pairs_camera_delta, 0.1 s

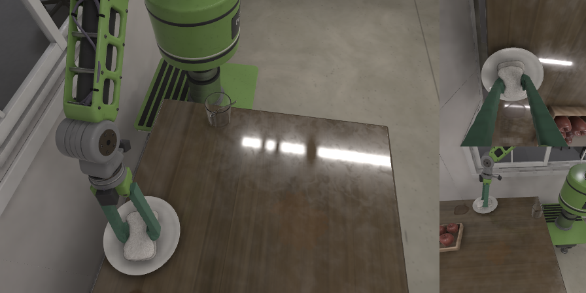R -204 215 697, 6 71 70, 100 -8 -1, 52. Camera 742, -5 -49 -87

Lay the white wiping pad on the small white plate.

position x=+0 y=+1 z=+3 rotation rx=-0.1 ry=-0.1 rz=+0.1 grip=-2
